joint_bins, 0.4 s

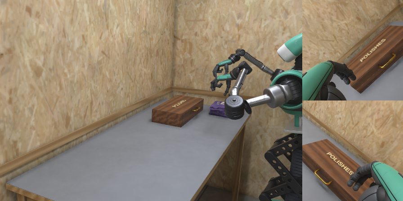R joints 76 50 -42 96 79 -75 16, 585 -178 282, 3 26 -97, 90 42 14, 31, tips 14 23 124, 24 70 125, 6 70 125, -10 41 66, -21 39 60. L joints 71 44 -49 135 38 -102 63, 468 103 250, 25 0 -97, -97 4 -25, 62, tips 15 -8 124, 24 -85 126, 6 -85 125, -10 -40 66, -22 -39 60. Torso joints 226. Base. Camera -231 1868 690, 54 -80 -26, -82 -57 2

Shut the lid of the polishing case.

128 127 128 126 128 128 126 84 128 128 128 128 128 128 128 128 128 128 128 128 128 128 128 128 127 127 126 127 129 127 166 128 128 128 128 128 128 128 128 128 128 128 128 128 128 128 128 55 133 128
